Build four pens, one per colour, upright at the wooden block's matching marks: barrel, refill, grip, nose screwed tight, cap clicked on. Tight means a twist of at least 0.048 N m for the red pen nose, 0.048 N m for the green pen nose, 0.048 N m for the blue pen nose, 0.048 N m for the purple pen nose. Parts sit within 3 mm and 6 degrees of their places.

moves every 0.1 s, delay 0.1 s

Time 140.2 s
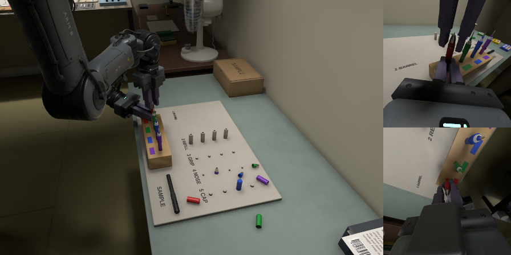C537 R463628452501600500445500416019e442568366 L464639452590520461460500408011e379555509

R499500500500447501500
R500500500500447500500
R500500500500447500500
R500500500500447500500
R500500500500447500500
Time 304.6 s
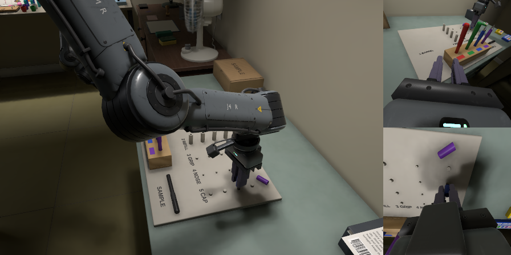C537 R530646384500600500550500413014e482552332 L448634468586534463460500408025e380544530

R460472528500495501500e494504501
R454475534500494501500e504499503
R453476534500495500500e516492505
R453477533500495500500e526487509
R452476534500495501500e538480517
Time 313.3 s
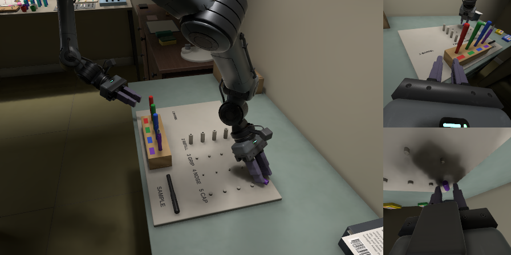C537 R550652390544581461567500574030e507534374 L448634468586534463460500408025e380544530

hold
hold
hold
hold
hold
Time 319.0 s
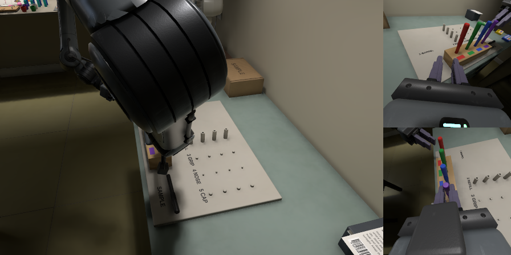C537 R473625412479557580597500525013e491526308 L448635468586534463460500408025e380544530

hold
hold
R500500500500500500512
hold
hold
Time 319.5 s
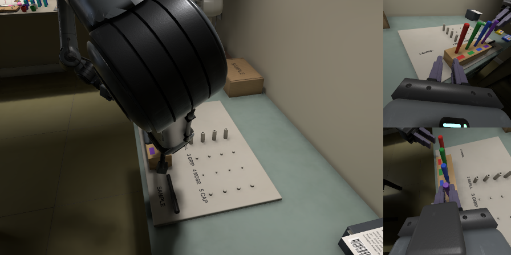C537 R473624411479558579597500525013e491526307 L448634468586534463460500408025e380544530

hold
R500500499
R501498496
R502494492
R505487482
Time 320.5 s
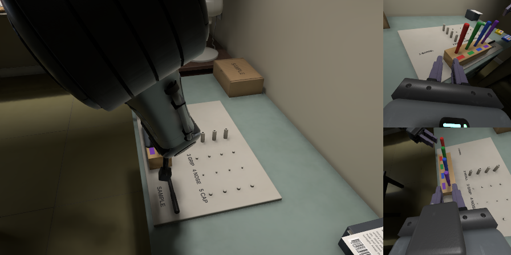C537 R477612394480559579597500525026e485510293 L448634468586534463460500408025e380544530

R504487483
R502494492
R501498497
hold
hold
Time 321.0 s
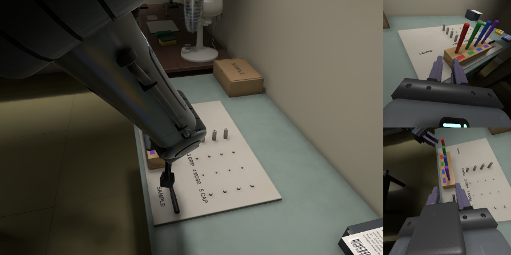C537 R479606385480559579597500525040e479502287 L448634468586534463460500408025e380544530

hold
hold
hold
hold
hold
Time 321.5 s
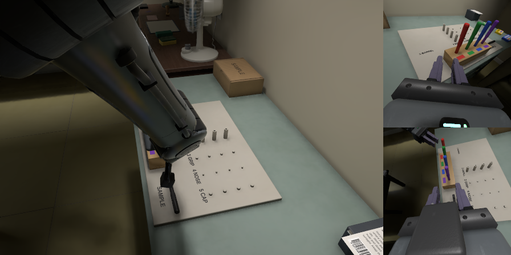C537 R479606385480559579597500525040e479502287 L448634468586534463460500408025e380544530

hold
hold
hold
hold
hold
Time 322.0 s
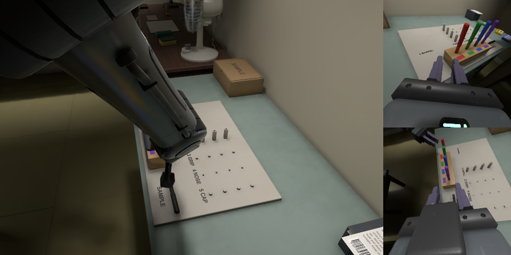C537 R479606385480559579597500525040e479502287 L448634468586534463460500408025e380544530

done
